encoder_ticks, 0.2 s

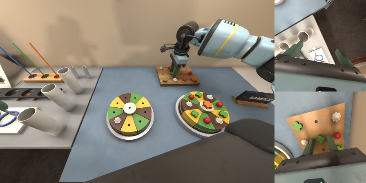R joints 127 52 -92 87 -87 92 -41, 576 -346 37, 0 0 -100, 97 -25 0, 41. L joints 150 67 -86 123 117 -108 96, 380 308 194, -1 0 -100, -58 81 0, 110. Torso joints 325. Base. Head -16 50. Camera 214 -21 381, 62 -18 -77, -28 -96 0
3496,2639,999,3035,1053,3091,1583,41,3756,2809,1075,3445,3376,814,3145,110,325,0,0,2048,1865,2616

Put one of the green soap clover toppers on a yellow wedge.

3492,2639,998,3035,1050,3087,1583,23,3756,2809,1075,3444,3376,814,3145,110,325,0,0,2048,1865,2616
